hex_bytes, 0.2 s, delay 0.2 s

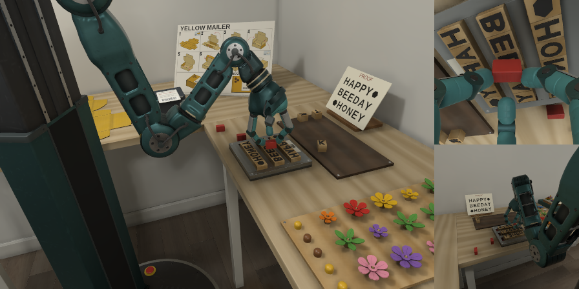R 107 398 724, 10 98 19, -83 -3 56, 28, tips 0 -23 152, 21 12 152, -17 10 150. Base. Camera 1317, -4 49 87, 100 9 0

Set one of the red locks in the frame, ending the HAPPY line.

6888748687F37EB6B4EA4800800800800800800800800800800800800
